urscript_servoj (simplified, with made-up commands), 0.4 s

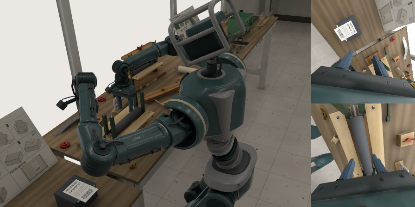R joints 101 18 -100 88 -79 84 -22, 469 -30 178, -1 0 -100, 100 2 -1, 51. L joints 120 74 -94 120 100 -97 -83, 395 318 306, 24 0 -97, 75 -64 19, 58. Torso joints 388. Base. Camera -367 1016 986, 46 -72 -51, -86 -51 -5
right: servoj([1.7546, 0.3057, -1.7441, 1.5413, -1.3831, 1.4606, -0.3763])
right: rq_move(137)
left: servoj([2.0978, 1.2865, -1.6488, 2.0925, 1.7393, -1.6957, -1.4494])
left: rq_move(121)
set_torso([0.388])
set_base([0.000, 0.000, 0.0000])

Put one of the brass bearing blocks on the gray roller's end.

right: servoj([1.8444, 0.5420, -1.6307, 1.7193, -1.2130, 1.5310, -0.5314])
right: rq_move(145)
left: servoj([2.0977, 1.2849, -1.6490, 2.0927, 1.7392, -1.6955, -1.4479])
set_base([0.000, 0.000, -0.0001])
